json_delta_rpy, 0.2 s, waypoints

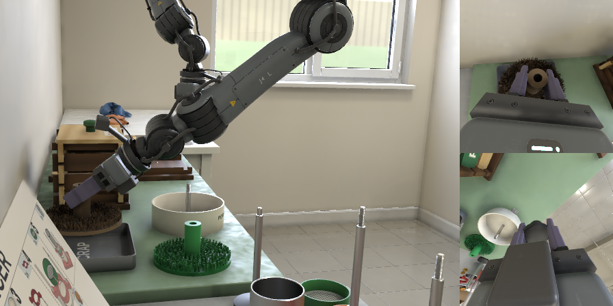R 181 -211 1013, 0 0 -100, -60 -80 0, 42. L 468 118 939, 77 -23 -59, -29 -96 0, 35. Base. Camera 450 1147 1231, -26 -95 -20, -97 26 4

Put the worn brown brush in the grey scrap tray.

{"right": {"position": {"x": -0.2, "y": -0.3, "z": 0.1}, "grip": 0.34}, "left": {"position": {"x": -0.7, "y": -0.4, "z": -8.0}, "rotation": {"roll": 0.1, "pitch": 0.1, "yaw": 0.0}, "grip": 0.21}}
